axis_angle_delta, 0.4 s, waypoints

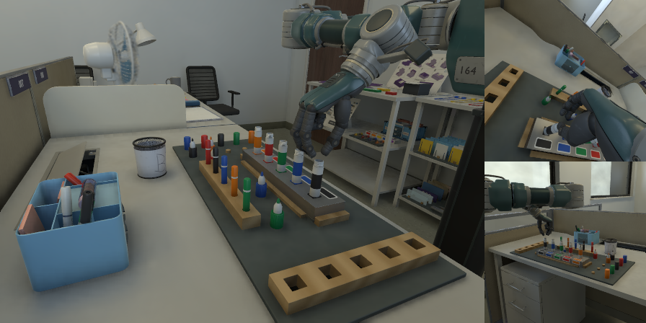R 512 -1 138, 0 0 -100, 97 -24 0, 12, tips 16 37 122, 23 64 124, 6 64 124, -10 40 63, -21 40 56. Base. Camera 840 393 304, -38 -85 -36, -92 40 3

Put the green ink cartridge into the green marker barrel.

position: 12.8 -1.3 -1.1; rotation: 0.00 0.01 1.00 13.3; gripper: 2.9; thumb: -0.1 -1.2 0.3; index: 0.1 0.5 0.1; middle: 0.0 0.5 0.1; ring: 0.0 0.0 0.3; little: 0.0 -0.1 0.3
base: 0.0 0.0 0.0
